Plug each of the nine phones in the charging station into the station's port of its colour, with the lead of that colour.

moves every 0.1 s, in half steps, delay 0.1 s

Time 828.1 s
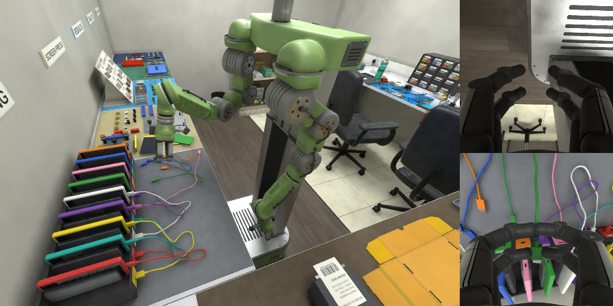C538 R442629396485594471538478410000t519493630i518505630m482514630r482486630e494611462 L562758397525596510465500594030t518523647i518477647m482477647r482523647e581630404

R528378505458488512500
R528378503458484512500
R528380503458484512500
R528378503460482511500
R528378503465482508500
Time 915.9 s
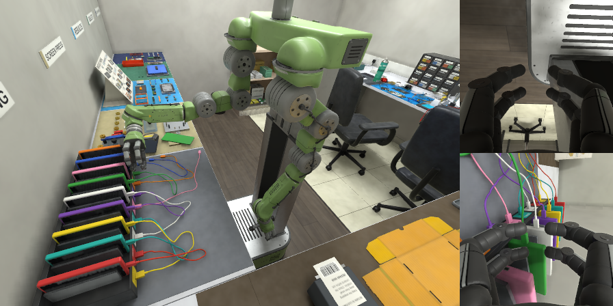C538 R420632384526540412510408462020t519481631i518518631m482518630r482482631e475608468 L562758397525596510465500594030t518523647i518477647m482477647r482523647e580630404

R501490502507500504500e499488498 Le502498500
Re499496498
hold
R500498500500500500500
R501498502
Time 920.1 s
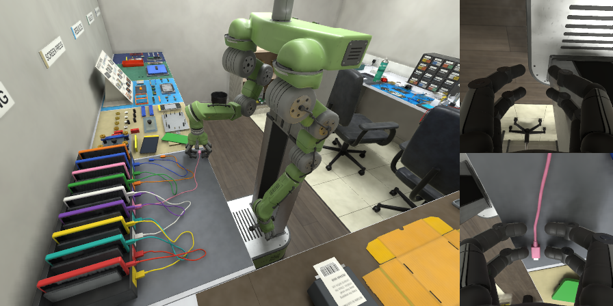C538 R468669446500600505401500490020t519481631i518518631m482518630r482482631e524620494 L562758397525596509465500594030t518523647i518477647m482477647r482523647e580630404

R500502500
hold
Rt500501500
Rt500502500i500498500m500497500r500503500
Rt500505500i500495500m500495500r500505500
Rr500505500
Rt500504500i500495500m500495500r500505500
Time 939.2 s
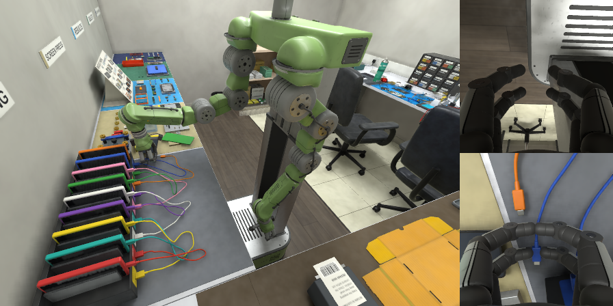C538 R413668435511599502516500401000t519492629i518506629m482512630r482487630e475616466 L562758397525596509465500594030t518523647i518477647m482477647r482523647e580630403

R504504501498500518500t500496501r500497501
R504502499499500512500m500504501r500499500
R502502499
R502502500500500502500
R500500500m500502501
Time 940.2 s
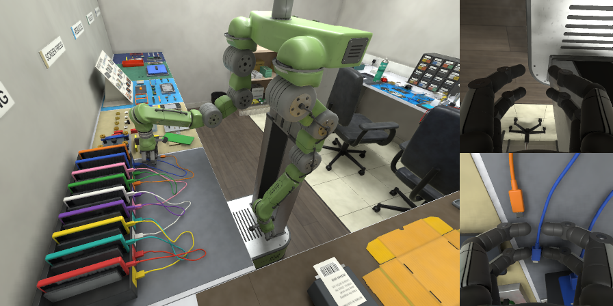C538 R412669435497600499516500401010t519488630i518513630m482514631r482486630e482622468 L562758397525596509465500594030t518523647i518477647m482477647r482523647e580630403

R502500500t500503500i500495500m500501500r500499500
Rt500503500i500495500
Rt500503500i500495500m500501499
Rt500503500i500495500
Rt500504500i500495500
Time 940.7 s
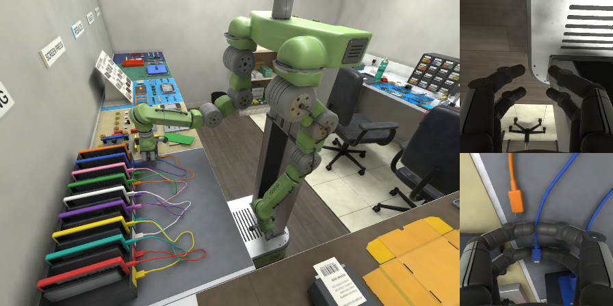C538 R412669435497600499516500401000t519492630i518507631m482514630r482486631e482622468 L562758397525596509465500594030t518523647i518477647m482477647r482523647e580630403

Ri500494500
Rt500504500
Rt500503497i500493496m500495498r500506497
Rt500510492i500483488m500485492r500517491
Rt500517486i500475478m500476484r500525483
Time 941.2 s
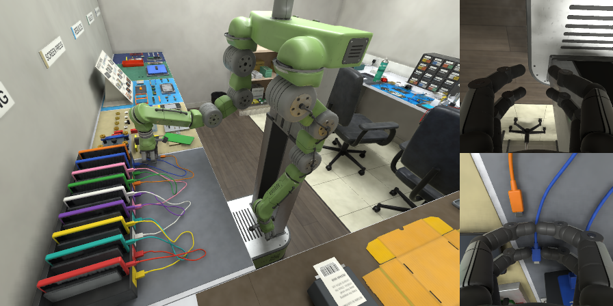C538 R412669435497600499516500401000t519493632i518506632m482512630r482487630e482622468 L562758397525596509465500594030t518523647i518477647m482477647r482523647e580630403

Rt500519485i500473476m500475482r500526481
hold
hold
R500490500
R502476500
R502456499496498499500
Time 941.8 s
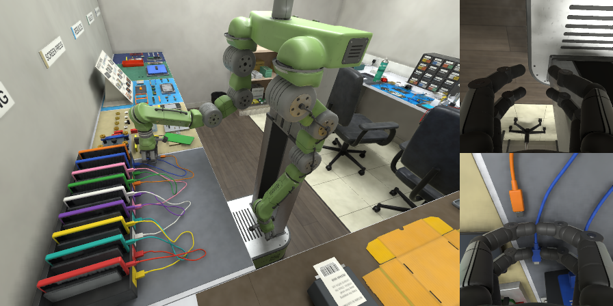C538 R412667435497600499516500401000t519494631i518506631m482512629r482488630e482622468 L562758397525596509465500594030t518523647i518477647m482477647r482523647e580630403

R503446497490498498500
R504456491478498497500
R506470483468498494500
R507478479461498492500
R507484479457496492500
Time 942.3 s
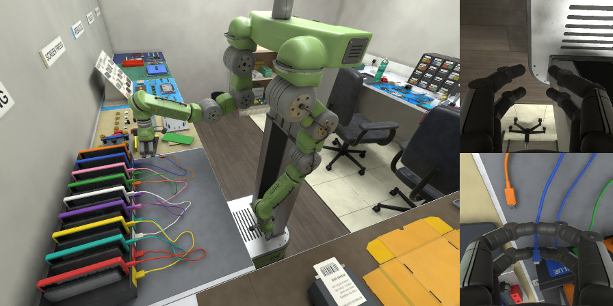C538 R414657431500598481518481403000t519494631i518506631m482512629r482488630e481617470 L562758397525596510465500594030t518523647i518477647m482477647r482523647e580630403

R508484477455496491500
R508486477455496489500
R508486477457496490500
R508486477457498492500
R510486476455498491500
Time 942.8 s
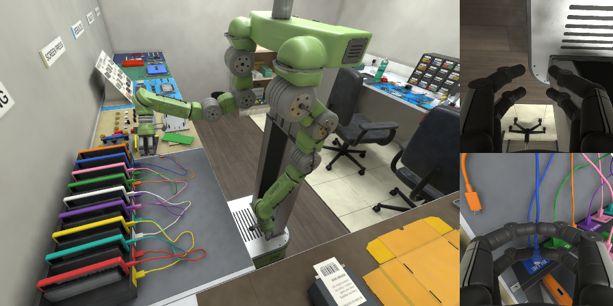C538 R416653424510582444517443420000t519494631i518506631m482512629r482488630e482619476 L562758397525596509465500594030t518523647i518477647m482477647r482523647e580630403

R510486476455498489500
R508486477455496489500
R508488477455496491500
R508486475457498492500
R510486476457498490500
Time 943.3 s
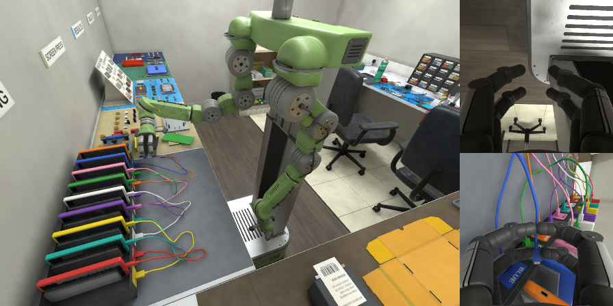C538 R418648416518551416512414450000t519494631i518506631m482512629r482488630e483622479 L562758397525596509465500594030t518523647i518477647m482477647r482523647e580630403

R510488476455498489500
R508488477455498489500
R506488477457498490500
R506488477460498488500
R495490476469498492500
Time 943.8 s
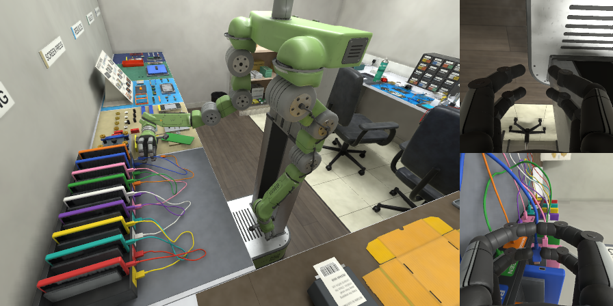C538 R420644409523512403504401489000t519494631i518507631m482512629r482488630e481626480 L562758397525596509465500594030t518523647i518477647m482477647r482523647e580630403

R484492480479498495500
R483496486
R487498493
R493500496
R498500500
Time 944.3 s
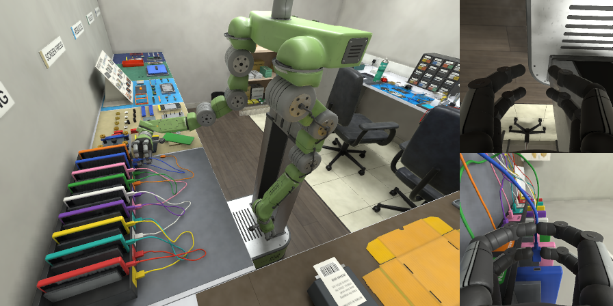C538 R416642405525498403500400502000t519494631i518507631m482512629r482488630e476626478 L562758397525596509465500594030t518523647i518477647m482477647r482523647e580630403

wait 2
R502498500
R500498500
R498498500
R496498499
R494498499
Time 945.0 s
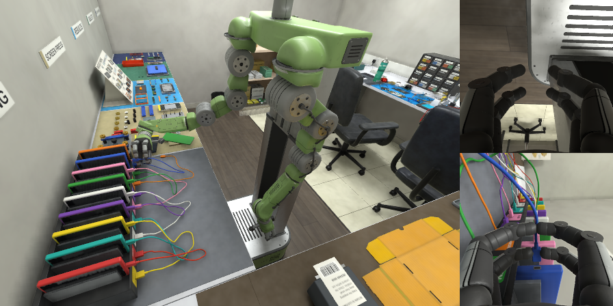C538 R416642405524499403500400501000t519494631i518507631m482512629r482488630e475626478 L562758397525596509465500594030t518523647i518477647m482477647r482523647e580630403

R496498499500498500500
hold
hold
hold
hold
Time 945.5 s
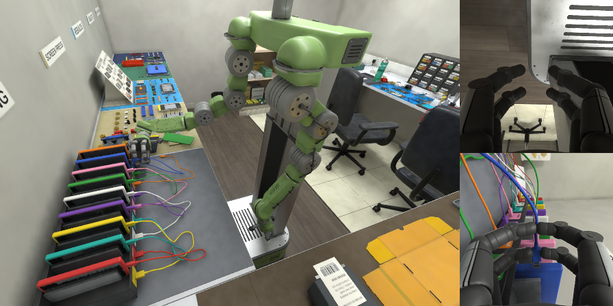C538 R415642405525498403500400502000t519494631i518507631m482512629r482488630e473625477 L562758397525596509465500594030t518523647i518477647m482477647r482523647e580630403

hold
R500498500500502500500
R497498497
R495498497
R492500498
R492500498
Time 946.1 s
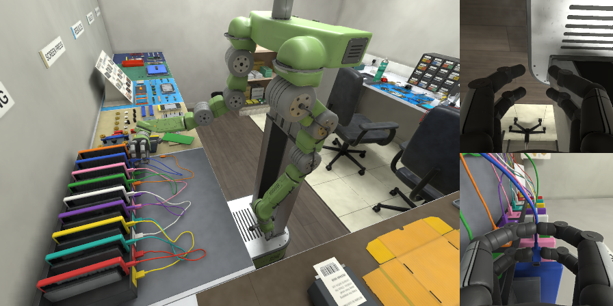C538 R414642404524498403500400501000t519494631i518507631m482512629r482488630e473625477 L562758397525596509465500594030t518523647i518477647m482477647r482523647e580630403

R490498498
R490498498
R488498499
R486498497
R487498495
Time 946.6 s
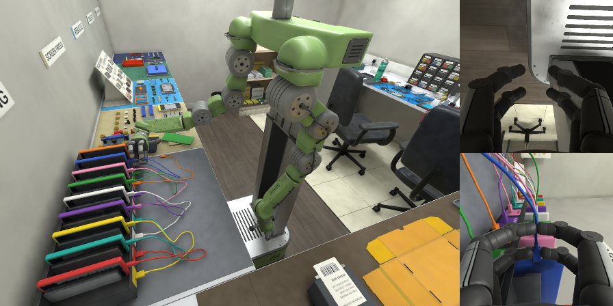C538 R412642404524499403500400501000t519494631i518507631m482512629r482488630e470624477 L562758397525596509465500594030t518523647i518477647m482477647r482523647e580630403

R487498495
R485498494
hold
R491498496
R494498499
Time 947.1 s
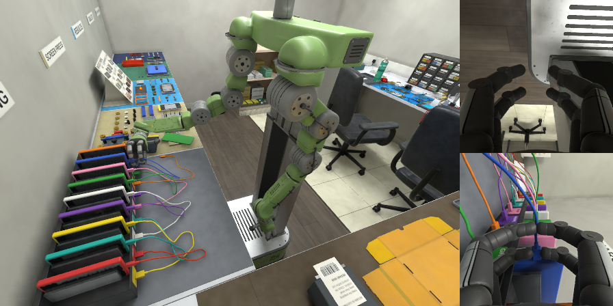C538 R411642404524499403500400501000t519494631i518506631m482512629r482488630e469624476 L563758397525596509465500594030t518523647i518477647m482477647r482523647e580630403

R498498500
R502498500
R504498501
hold
hold
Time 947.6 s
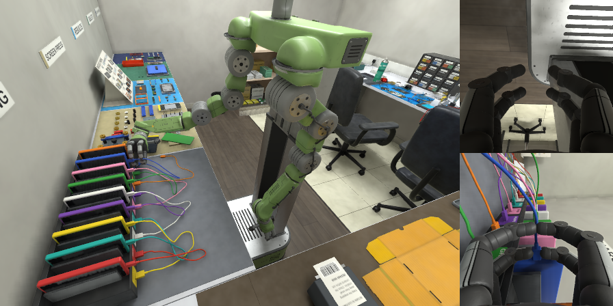C538 R411642404524499403500400501000t519494631i518506631m482512629r482488630e470624477 L562758397525596509465500594030t518523647i518477647m482477647r482523647e580630403

hold
Rt500515488i500475480m500477485r500523484
Rt500505494i500488490m500488493r500513492
Rt500493499i500505497m500501499r500500499
Rt500489500i500512499m500506501r500494501
Rt499488501i500514500m500507501r500493501
Rt499492501i500510502m500507502r500494501
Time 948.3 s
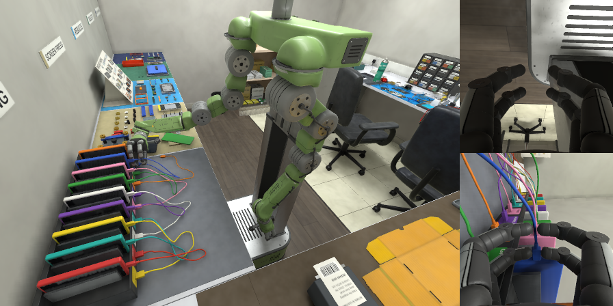C538 R411642404524498403500400502010t519486630i518512629m482515630r482485630e470624477 L562758397525596509465500594030t518523647i518477647m482477647r482523647e580630403

Rt500498500i500504501m500503501r500497500
Rr500499500
R504498501i500499500m500499500r500501500
hold
hold
hold
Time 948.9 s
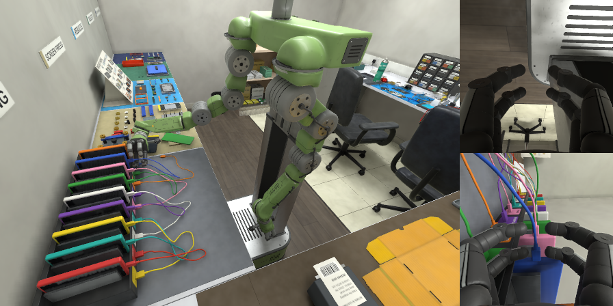C538 R412642404524499403500400501020t519482630i518518631m482518631r482482631e470624477 L562758397525596509465500594030t518523647i518477647m482477647r482523647e580630403

R503500505
R502500511
R497498520502500500500
R495494528506500501500
R495486528514500503500
R497476522523500506500
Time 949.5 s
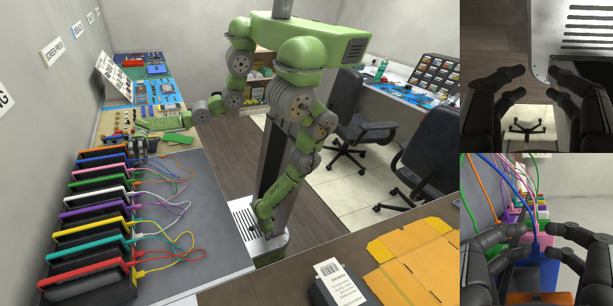C538 R411642408524501403500400499020t519482630i518518631m482518631r482482631e470624478 L562758397525596509465500594030t518523647i518477647m482477647r482523647e580630403

R498468516533500508500
R500466510539500509500
R501466506539500509500
R501466504537498509500
R501472504529498509500
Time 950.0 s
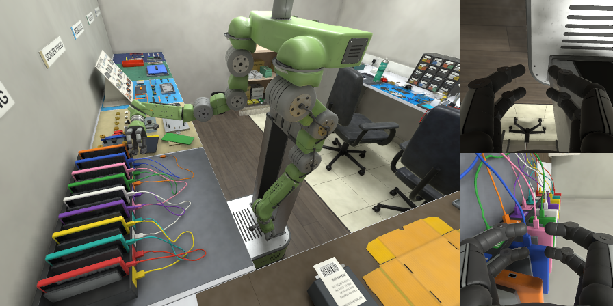C538 R410635412523531408507405470020t519482630i518518631m482518631r482482631e472619479 L562758397525596509465500594030t518523647i518477647m482477647r482523647e580630403

R501480504521500507500
R501488502512500503500
hold
hold
R500500500500500500500
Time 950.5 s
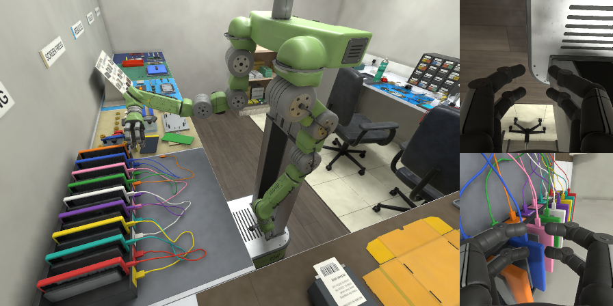C538 R410631413521547414511412455020t519482630i518518631m482518631r482482631e472615478 L562758397525596509465500594030t518523647i518477647m482477647r482523647e580630403

hold
R505500503504500501500
R512502511510500502500
R521506524517500506500
R530510538529500509500
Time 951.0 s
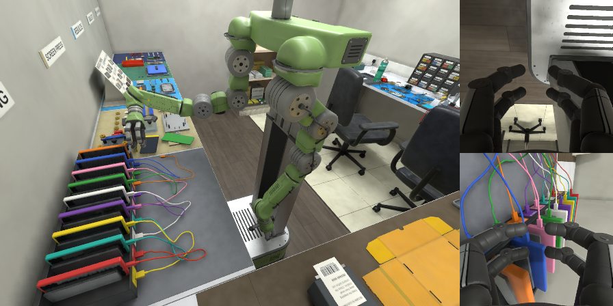C538 R411631414521550416512413452020t519482630i518518631m482518631r482482631e472615478 L562758397525596509465500594030t518523647i518477647m482477647r482523647e580630403

R536516546536502511500
R540518549542502512500
R540518549545500511500
R538518548545500511500
R536522546545500511500
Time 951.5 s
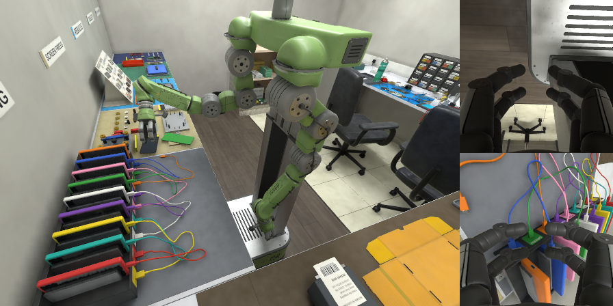C538 R420636427513576437518435426020t519482630i518518631m482518631r482482631e483614478 L562758397525596509465500594030t518523647i518477647m482477647r482523647e580630403

R533526543545502511500
R530534536545502511500
R527540531543502510500
R521550526543502510500
R516560518541502510500e522524493
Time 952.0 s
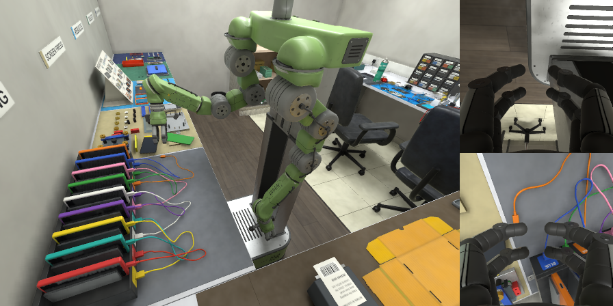C538 R428645439503596472522472406020t519482630i518518631m482518631r482482631e493615477 L562758397525596509465500594030t518523647i518477647m482477647r482523647e580630403

R509558513535502509500e520516495
R507546506523500506500e513510497
R503528503513500505500e509504498
hold
hold
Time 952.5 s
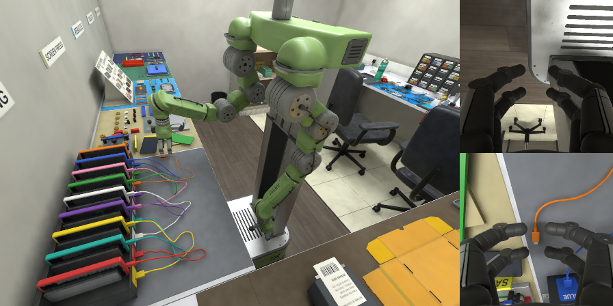C538 R430658443496600499521500402020t519482630i518518631m482518631r482482631e498619476 L562758397525596509465500594030t518523647i518477647m482477647r482523647e581630403

hold
R500514500
R500530500
R502542500
R502542500
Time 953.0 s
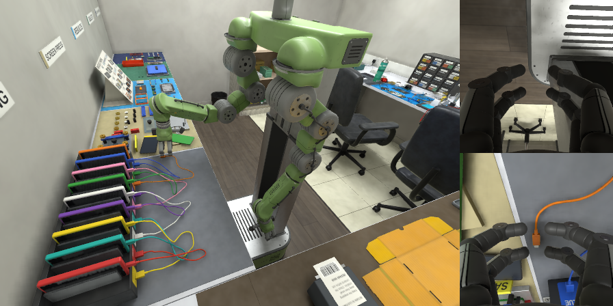C538 R430662443495600499521500402020t519482630i518518631m482518631r482482631e498621476 L562758397525596509465500594030t518523647i518477647m482477647r482523647e580630403

R500532500500498500500
R500520500
hold
R500502500
hold
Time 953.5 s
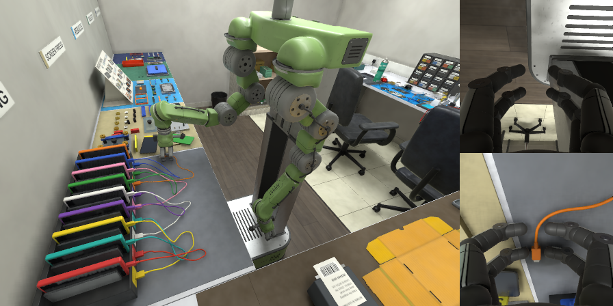C538 R430669443496600499522500402020t519482630i518518630m482518631r482482631e499625477 L562758397525596509465500594030t518523647i518477647m482477647r482523647e580630403

hold
Rt500504501i500496501m500495500r500505500
hold
Rt500504500i500495500m500495500r500505500
Rt500504500i500495500m500495500r500505500
Ri500495500m500495500r500505500
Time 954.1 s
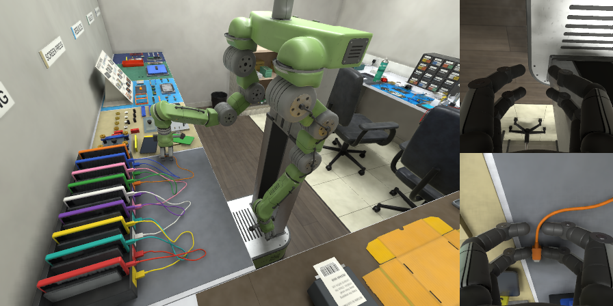C538 R430669443496600499522500402012t519486631i518514631m482514631r482486631e499624477 L562758397525596509465500594030t518523647i518477647m482477647r482523647e580630403

Rt500503500i500495500m500500499r500500499
Rt500503500i500495500m500500499r500500499
Rt500504500i500495500
Rt500504500i500495500
Rt500504500i500495500
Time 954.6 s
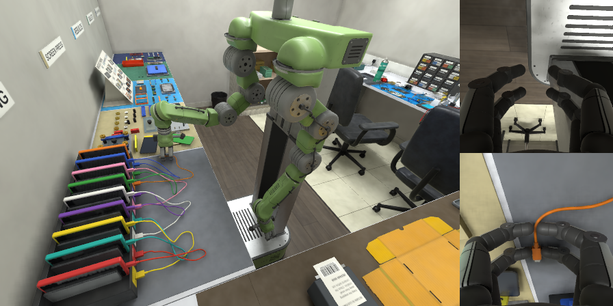C538 R430669443496600499522500402001t519491631i518508631m482514631r482486631e499625477 L562758397525596509465500594030t518523647i518477647m482477647r482523647e580630403

Rt500504500i500495500
Rt500504500i500494500
Rt500505499i500494499
Rt500501498i500497498m500498499
Rt500508494i500487491m500488494r500512494
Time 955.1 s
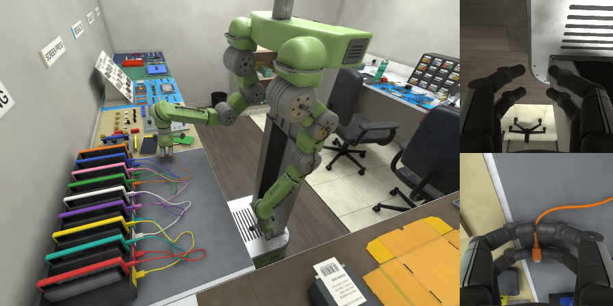C538 R430668443496600499522500402000t519493632i518507632m482514631r482486631e499624477 L562758397525596509465500594030t518523647i518477647m482477647r482523647e580630403

Rt500514489i500478483m500479486r500521486
Rt500518485i500473477m500474480r500527480
Rt500518486
Ri500474478m500474481r500526481
Ri500474479
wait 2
R502488500
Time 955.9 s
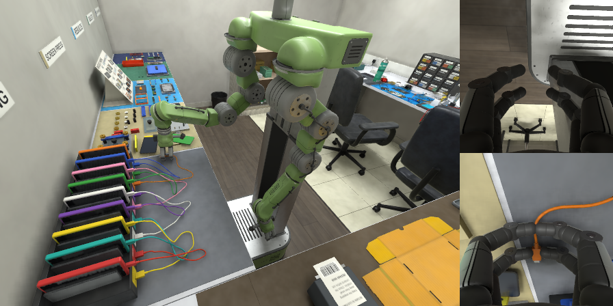C538 R430669443496600499522500402000t519494630i518505630m482512630r482488630e499625477 L562758397525596509465500594030t518523647i518477647m482477647r482523647e580630403

R500474500
R499458498496500499500
R497450497490500498500
R493456494479500495500
R488468489467498490500
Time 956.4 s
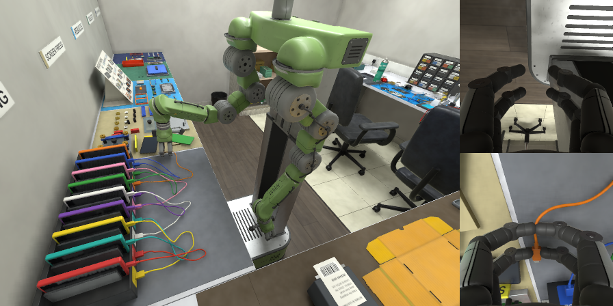C538 R430661442496600496522497403000t519494630i518505630m482512630r482488630e498621477 L562758397525596509465500594030t518523647i518477647m482477647r482523647e580630403

R487480486462498489500
R485484484459498490500
R484486482457498490500
R484486482455498489500
R485486484455498489500
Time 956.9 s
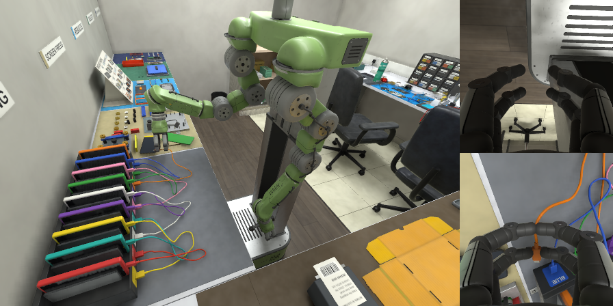C538 R426655437506592462522461410000t519494630i518505630m482512630r482488630e494618479 L562758397525596509465500594030t518523647i518477647m482477647r482523647e580630403

R485486484457498490500e477506511
R485486484457498490500e477508511
R486486482458498488500e477506509
R486486482458498488500e475506508
R486486482457500490500
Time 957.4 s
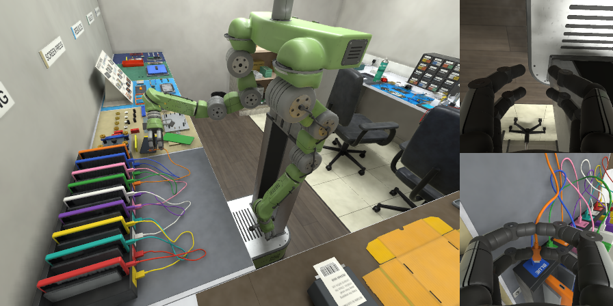C538 R422650431516568429517427434000t519494630i518505630m482512630r482488630e488619482 L562758397525596509465500594030t518523647i518477647m482477647r482523647e581630404

R485486484457500490500
R486486482457500490500
R486488482458500488500
R486488482458498488500
R486488482457500490500
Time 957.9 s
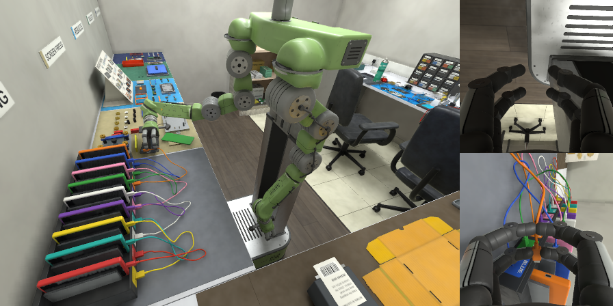C538 R418646426522533408508406468000t519494630i518505630m482512630r482488630e481621484 L562758397525596509465500594030t518523647i518477647m482477647r482523647e581630404

R484488482459500490500
R480490483469500492500
R473492483481500495500
R479496487490500498500
R485498492
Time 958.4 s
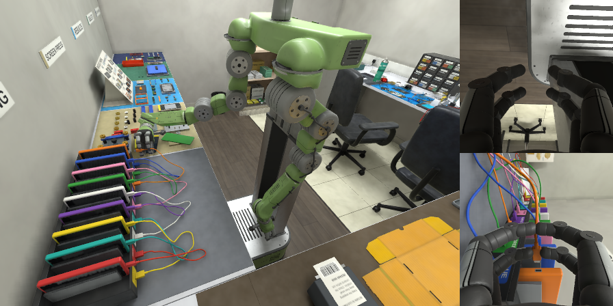C538 R413642421525501403500400499000t519494630i518505630m482512630r482488630e472622483 L562758397525596509465500594030t518523647i518477647m482477647r482523647e581630404

R495500497
hold
hold
hold
R498498500
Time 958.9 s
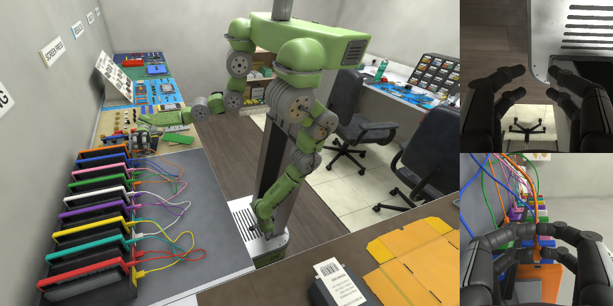C538 R410642420525499403500400501000t519494630i518505630m482512630r482488630e469622482 L562758397525596509465500594030t518523647i518477647m482477647r482523647e581630404

R494498499500500498500
R494498499
R496498499502498499500
R498498500
R500498500
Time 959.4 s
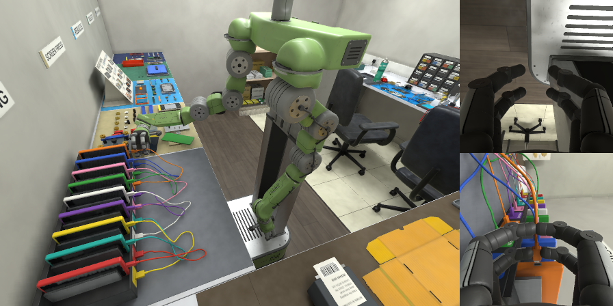C538 R409642420525500403499400500000t519494630i518505630m482512630r482488630e467621482 L562758397525596509465500594030t518523647i518477647m482477647r482523647e581630404

hold
hold
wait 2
R500498498500500502500
R497498497
R493498496
